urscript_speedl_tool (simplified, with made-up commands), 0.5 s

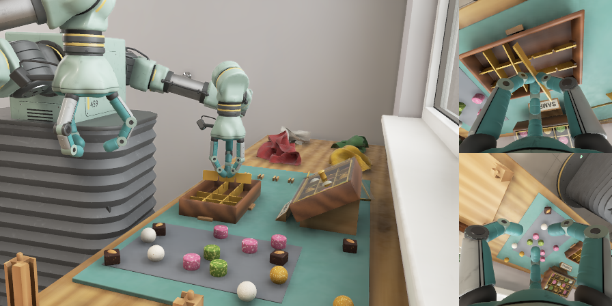R -216 154 646, 1 100 1, 23 -1 97, 44, tips 0 -30 132, 26 15 132, -26 15 132. L 5 292 1062, 0 100 0, 9 0 100, 2, tips 0 10 147, 7 -5 147, -7 -5 147. Base. Camera 384, 1 22 97, 100 -4 0

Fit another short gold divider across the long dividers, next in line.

right: speedl(in_tool([0.000, 0.000, 0.000, 0.00, 0.00, 0.00]), a=5)
right: rq_move(176)
right: set_thumb([0.000, 0.000, 0.000])
right: set_index([0.000, 0.000, 0.000])
right: set_middle([0.000, 0.000, 0.000])
left: speedl(in_tool([0.001, 0.000, 0.015, 0.00, 0.00, 0.00]), a=5)
left: rq_move(255)
left: set_thumb([0.000, -0.002, -0.002])
left: set_index([0.001, -0.002, 0.000])
left: set_middle([0.000, 0.000, 0.000])
set_base([0.000, 0.000, 0.000])
